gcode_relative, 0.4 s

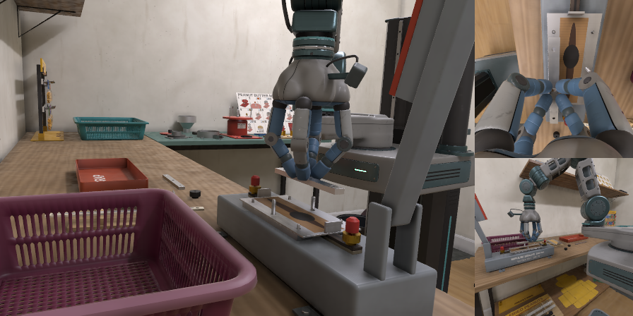R 465 230 129, 0 0 -100, 59 -81 0, 15, tips 0 -17 156, 17 0 155, 0 17 157, -16 0 156. Camera 871 663 230, -54 -83 -15, -84 54 3

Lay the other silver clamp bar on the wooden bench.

G91 G1 X-12.3 Y-90.0 Z2.9 A0.0 B0.0 C0.0 S0.0
